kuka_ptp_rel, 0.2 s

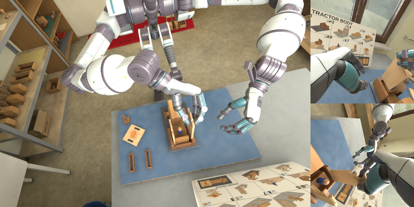R joints 120 31 -64 97 77 -63 -48, 854 41 239, 68 4 -73, -12 99 -6, 3, tips 22 42 153, 30 67 154, 5 64 154. L joints 140 59 -108 99 109 -24 48, 855 172 150, 0 -77 -64, -100 -1 0, 23, tips 21 -36 153, 30 -80 155, 6 -80 155. Torso joints 271. Base. Camera 1094 -40 771, -54 -6 -84, 15 97 -17

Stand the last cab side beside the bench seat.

R: PTP_REL {A1 -0.42, A2 0.15, A3 -0.07, A4 -0.31, A5 0.29, A6 -0.06, A7 -0.47}
R: GRIP(0.0)
L: GRIP(23.1)
